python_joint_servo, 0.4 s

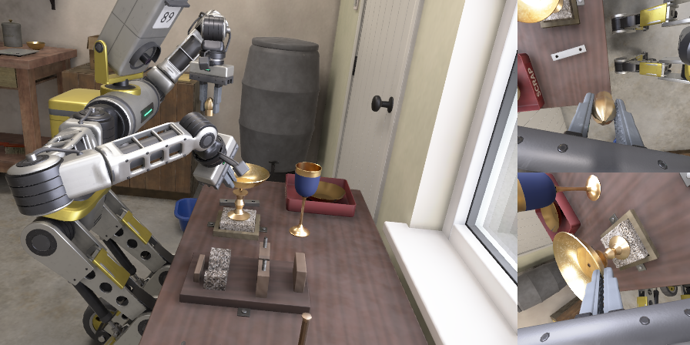R joints 89 87 -74 130 -65 60 -114, 364 -207 152, 29 62 -73, -30 -66 -69, 3. L joints 140 23 -95 109 138 -90 155, 275 37 262, 0 1 -100, -94 33 1, 28. Torso joints 238. Base. Camera 430 -1142 550, 0 93 -37, 100 4 9
right.servo_j([1.547, 1.515, -1.300, 2.269, -1.129, 1.055, -1.989])
right.gripper.move(0.003)
left.servo_j([2.447, 0.401, -1.661, 1.906, 2.416, -1.578, 2.699])
left.gripper.move(0.028)
torso.move(0.238)
base.move(0.000, 0.000, 0.000)

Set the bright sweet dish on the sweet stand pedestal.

right.servo_j([1.535, 1.524, -1.306, 2.272, -1.130, 1.037, -2.002])
right.gripper.move(0.000)
left.gripper.move(0.000)
